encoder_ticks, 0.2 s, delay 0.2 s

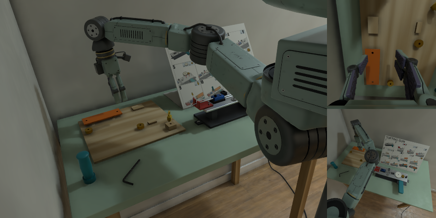R joints 24 103 -88 62 98 -101 -45, 853 70 103, -2 -8 -100, -99 11 1, 64. Torso joints 592. Base. Camera 58 382 457, 75 -48 -46, -58 -81 -9
2319,3221,1045,2756,3163,895,1537,64,592,0,0,2048

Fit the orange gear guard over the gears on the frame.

2205,3173,1031,2608,3142,948,1527,64,593,0,0,2048
